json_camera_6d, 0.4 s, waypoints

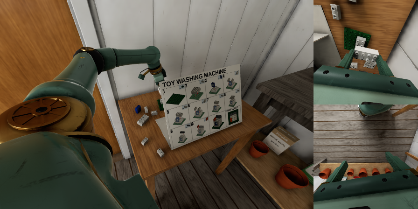R 400 300 162, 0 74 67, -57 -55 61, 110. L 28 -92 765, 26 67 70, -23 -66 72, 62. Base. Head 55 42. Camera 1297, 0 -74 -67
{"right": {"position": [0.400, 0.300, 0.162], "rotation": [-0.818, 0.383, -0.428, -0.575, -0.547, 0.609], "gripper": 0.110}, "left": {"position": [0.028, -0.092, 0.765], "rotation": [-0.938, 0.346, 0.014, -0.231, -0.656, 0.719], "gripper": 0.062}, "base": [0.000, 0.000, 0.000], "head": [0.959, 0.732]}

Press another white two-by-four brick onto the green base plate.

{"right": {"position": [0.400, 0.301, 0.162], "rotation": [-0.818, 0.384, -0.428, -0.575, -0.547, 0.609], "gripper": 0.110}, "left": {"position": [0.045, -0.076, 0.749], "rotation": [-0.913, -0.017, 0.409, 0.325, -0.638, 0.698], "gripper": 0.053}, "base": [0.000, 0.000, 0.000], "head": [0.958, 0.732]}
